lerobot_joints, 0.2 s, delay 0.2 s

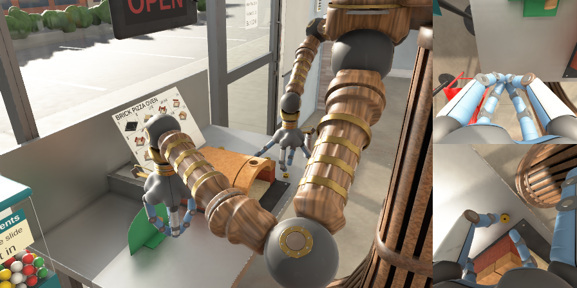R joints 50 87 -138 134 50 -60 6, 382 -217 62, 0 0 -100, 0 100 0, 38, tips 0 -29 179, 144 0 160, 0 28 179, -143 0 160. L joints 98 62 -96 127 64 -102 163, 451 478 200, 0 0 -100, 71 -71 0, 5, tips 0 12 179, 13 0 180, 0 -12 179, -14 0 180. Torso joints 452. Base. Camera -26 1026 787, 47 -77 -43, -86 -51 -4
{"right_j1.pos": 50.1, "right_j2.pos": 86.6, "right_j3.pos": -138.1, "right_j4.pos": 133.9, "right_j5.pos": 50.1, "right_j6.pos": -60.3, "right_j7.pos": 6.4, "right_grip.pos": 19, "right_thumb_x.pos": 0.0, "right_thumb_y.pos": -28.9, "right_thumb_z.pos": 178.9, "right_index_x.pos": 143.5, "right_index_y.pos": -0.2, "right_index_z.pos": 159.8, "right_middle_x.pos": 0.0, "right_middle_y.pos": 28.3, "right_middle_z.pos": 178.6, "right_ring_x.pos": -143.4, "right_ring_y.pos": 0.1, "right_ring_z.pos": 160.0, "left_j1.pos": 97.5, "left_j2.pos": 61.6, "left_j3.pos": -95.7, "left_j4.pos": 126.6, "left_j5.pos": 63.7, "left_j6.pos": -102.1, "left_j7.pos": 162.6, "left_grip.pos": 3, "left_thumb_x.pos": 0.0, "left_thumb_y.pos": 12.3, "left_thumb_z.pos": 179.3, "left_index_x.pos": 12.9, "left_index_y.pos": 0.0, "left_index_z.pos": 179.6, "left_middle_x.pos": -0.3, "left_middle_y.pos": -12.4, "left_middle_z.pos": 179.0, "left_ring_x.pos": -13.6, "left_ring_y.pos": 0.1, "left_ring_z.pos": 179.9, "t1.pos": 452.3, "forward.pos": 0.0, "left.pos": 0.0, "turn_left.pos": 0.0}

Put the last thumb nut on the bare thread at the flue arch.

{"right_j1.pos": 49.7, "right_j2.pos": 83.6, "right_j3.pos": -140.1, "right_j4.pos": 130.2, "right_j5.pos": 47.8, "right_j6.pos": -59.3, "right_j7.pos": 5.8, "right_grip.pos": 19, "right_thumb_x.pos": 0.0, "right_thumb_y.pos": -28.9, "right_thumb_z.pos": 178.9, "right_index_x.pos": 146.3, "right_index_y.pos": -0.2, "right_index_z.pos": 157.4, "right_middle_x.pos": 0.0, "right_middle_y.pos": 28.0, "right_middle_z.pos": 178.6, "right_ring_x.pos": -147.3, "right_ring_y.pos": 0.1, "right_ring_z.pos": 156.0, "left_j1.pos": 97.5, "left_j2.pos": 61.6, "left_j3.pos": -95.7, "left_j4.pos": 126.6, "left_j5.pos": 63.7, "left_j6.pos": -102.1, "left_j7.pos": 162.6, "left_grip.pos": 2, "left_thumb_x.pos": 0.0, "left_thumb_y.pos": 11.7, "left_thumb_z.pos": 178.9, "left_index_x.pos": 11.9, "left_index_y.pos": 0.2, "left_index_z.pos": 179.1, "left_middle_x.pos": 0.5, "left_middle_y.pos": -12.0, "left_middle_z.pos": 178.8, "left_ring_x.pos": -12.1, "left_ring_y.pos": -0.1, "left_ring_z.pos": 179.3, "t1.pos": 452.3, "forward.pos": -0.1, "left.pos": -0.1, "turn_left.pos": 0.0}
